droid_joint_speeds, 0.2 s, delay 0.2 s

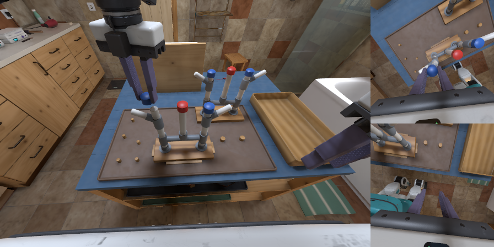R joints 122 78 -82 139 -54 109 -113, 241 -288 304, 0 0 -100, 2 -100 0, 45. L joints 115 27 -90 93 -67 100 -130, 436 98 326, 0 0 -100, -32 -95 0, 34. Torso joints 350. Base. Head -2 50. Camera 147 -3 545, 64 -2 -77, -3 -100 0

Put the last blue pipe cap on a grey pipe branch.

[0.00, 0.01, 0.00, 0.00, 0.00, 0.00, 0.00, 0.65, -0.03, 0.00, -0.01, 0.03, -0.03, -0.03, 0.02, 0.81, 0.000, 0.000, 0.000, 0.00, 0.00, 0.00]
